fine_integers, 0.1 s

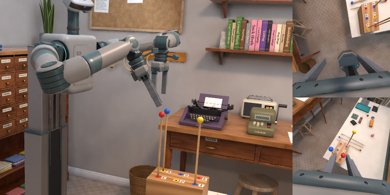R 640 -217 430, 47 19 -86, 38 -93 0, 39. L 509 118 404, 0 0 -100, 0 -100 0, 128. Camera 1140 -1491 705, -39 90 -19, 91 41 5
64043,-21711,42973,-28876,-5653,-7840,3858,50851,11779,40401,-31399,-1,22,12800

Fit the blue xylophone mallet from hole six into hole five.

63528,-17792,44021,-28484,-6679,-7709,3857,50877,11819,40384,-31406,-5,6,12800
